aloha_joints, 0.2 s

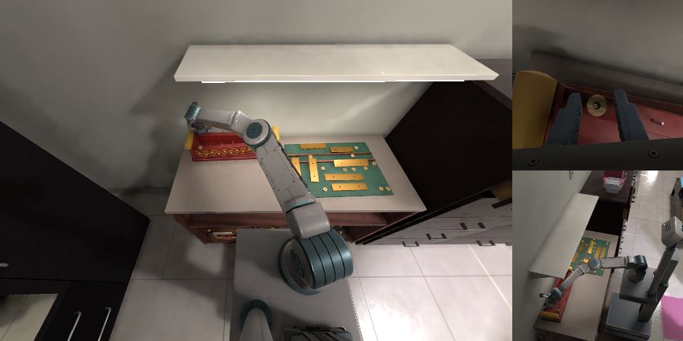R joints -17 82 64 48 90 -55 51, 723 457 106, 48 16 -86, 32 -95 1, 32. Torso joints 536. Base. Camera -5 151 776, 57 0 -82, 1 -100 0
[-0.288, 1.425, 1.109, 0.845, 1.569, -0.963, 0.895, 0.29, 0.536, 0.000, 0.000, 0.000]

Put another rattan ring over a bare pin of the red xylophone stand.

[-0.285, 1.399, 1.120, 0.849, 1.585, -0.985, 0.883, 0.29, 0.536, 0.000, 0.000, 0.000]
